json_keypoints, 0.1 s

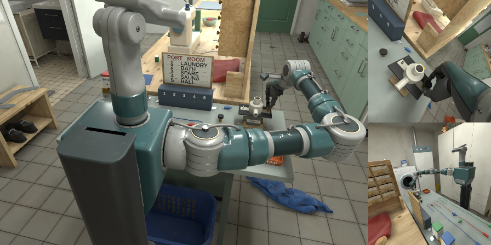R 593 -373 1007, 0 0 -100, 95 30 0, 10, tips 17 30 124, 15 65 125, 6 44 64, -10 42 57, -21 40 52. Base. Camera -380 -223 1558, 80 18 -58, 22 -97 0
{"arm": {"points": [592.9, -372.6, 1127.3, 578.6, -377.0, 1007.3, 607.2, -368.0, 1007.3], "thumb": [17.0, 29.6, 124.2], "index": [15.3, 65.3, 124.8], "middle": [6.3, 44.0, 63.7], "ring": [-9.6, 41.6, 57.1], "little": [-21.3, 40.5, 51.9]}, "base": [0.0, 0.0, 0.000]}

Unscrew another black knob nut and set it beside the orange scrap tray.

{"arm": {"points": [593.5, -372.4, 1128.4, 586.6, -378.1, 1008.3, 601.6, -364.9, 1008.5], "thumb": [17.0, 36.6, 122.2], "index": [16.3, 58.2, 122.8], "middle": [6.3, 44.6, 63.4], "ring": [-9.7, 41.7, 57.0], "little": [-21.0, 40.5, 51.6]}, "base": [0.0, 0.1, 0.000]}
